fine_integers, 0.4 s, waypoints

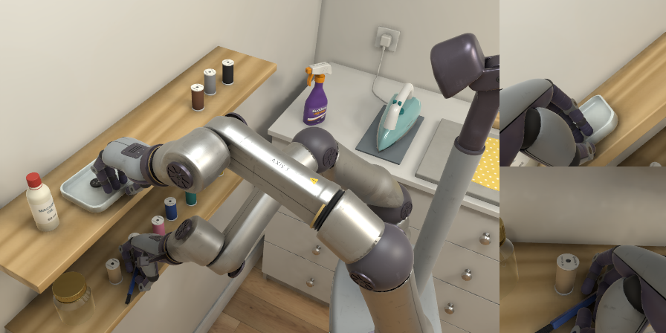R 589 121 979, 31 24 -92, 63 -77 1, 2, tips 17 34 113, 25 68 114, 5 37 99, -11 30 87. L 570 119 1261, 31 -16 -94, -82 45 -35, 8, tips 17 -40 136, 24 -65 138, 6 -64 138, -13 -65 134. Camera 279 752 1892, 8 -75 -66, -99 -14 3
58949,12073,97898,-27873,-9962,-5794,169,1676,3429,11312,2467,6839,11392,550,3656,9925,-1089,3033,8678,57037,11906,126141,-14931,25098,-4401,764,1658,-4046,13587,2369,-6522,13757,550,-6398,13805,-1304,-6509,13357

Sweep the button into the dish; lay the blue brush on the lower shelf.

57844,12827,98710,-27959,-10172,-5682,302,1694,3323,11295,2478,6881,11376,550,3599,9862,-1089,3052,8774,56864,12031,127891,-14933,25093,-4403,2126,1656,-3245,13691,2454,-7064,13753,550,-7098,13805,-1388,-7131,13356
